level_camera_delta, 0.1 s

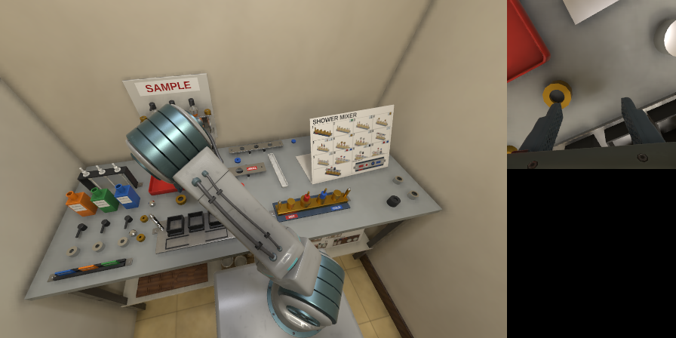R -262 652 455, 1 100 0, 99 -1 -17, 66. Base. Head -12 49. Camera 736, 0 75 66, 100 0 0

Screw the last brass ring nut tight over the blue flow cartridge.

R464523502500471501500 B500500500
